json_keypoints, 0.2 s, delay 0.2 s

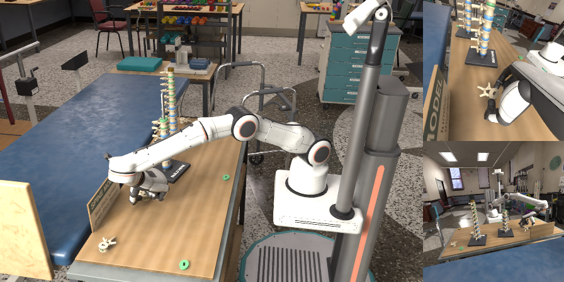R 669 227 31, 27 -20 -94, -60 -80 0, 18, tips 24 39 154, 24 94 156, 9 63 89, -14 60 80, -31 59 73. Base. Camera 231 1328 903, 15 -87 -48, -99 -17 0
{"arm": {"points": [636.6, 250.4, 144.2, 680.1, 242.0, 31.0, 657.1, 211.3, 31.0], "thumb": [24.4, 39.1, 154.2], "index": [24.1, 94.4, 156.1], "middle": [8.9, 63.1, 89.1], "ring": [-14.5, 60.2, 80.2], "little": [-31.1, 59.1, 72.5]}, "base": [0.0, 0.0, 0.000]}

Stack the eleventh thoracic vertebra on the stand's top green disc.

{"arm": {"points": [630.1, 216.5, 243.0, 665.9, 208.5, 128.1, 652.9, 188.7, 127.9], "thumb": [25.1, 44.9, 152.3], "index": [25.1, 88.6, 154.1], "middle": [8.9, 64.1, 88.5], "ring": [-14.9, 61.0, 79.0], "little": [-30.4, 58.9, 72.4]}, "base": [0.0, -0.2, 0.000]}
